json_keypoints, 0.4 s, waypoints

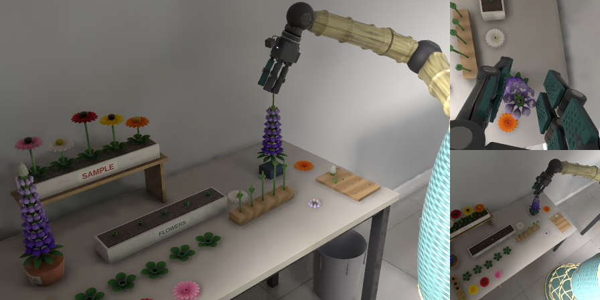R 736 -320 337, 31 29 -91, 68 -73 0, 41. Camera 155 1092 863, 42 -79 -45, -89 -46 -2
{"arm": {"points": [698.8, -354.9, 446.1, 714.9, -298.0, 337.3, 756.3, -342.8, 337.2]}}

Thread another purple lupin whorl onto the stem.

{"arm": {"points": [699.5, -357.3, 442.3, 715.7, -300.5, 333.5, 757.0, -345.2, 333.3]}}
